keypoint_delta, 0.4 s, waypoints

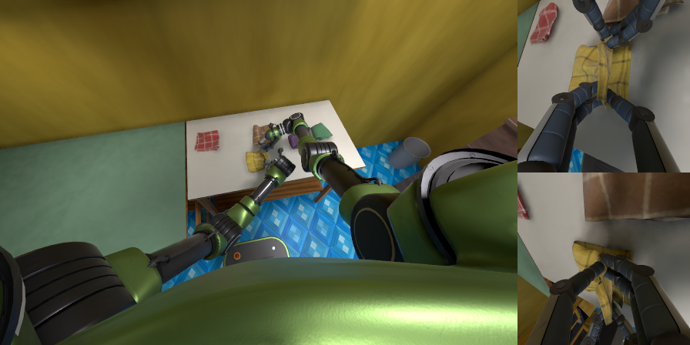R 22 809 562, -50 85 -17, 84 53 16, 0, tips 0 -7 146, 12 6 148, -12 5 148. L 45 809 462, -52 70 48, 85 47 23, 0, tips 0 5 147, 12 -8 149, -12 -6 148. Base. Head -11 63. Camera 853, 0 89 45, 100 0 0

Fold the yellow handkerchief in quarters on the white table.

R503504501496497502496498502t500514494i500489495m500488494 L511513502486496492488493493t500485493i500513494m500513495 B500500500 E495499
